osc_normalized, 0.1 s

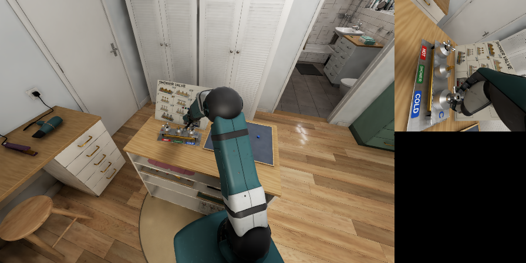R 676 -4 116, 9 -26 -96, 94 34 -1, 10, tips 15 30 124, 16 65 125, 6 44 67. Base. Head -16 46. Camera -8 151 775, 68 -19 -71, -28 -96 0

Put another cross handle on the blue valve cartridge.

[-0.001, 0.000, -0.021, -0.009, 0.003, 0.011, 1.00, 0.000, 0.000, 0.000, 0.000, 0.000, 0.000, 0.000, 0.000, 0.000, 0.000, 0.000, 0.000, 0.000, 0.000]
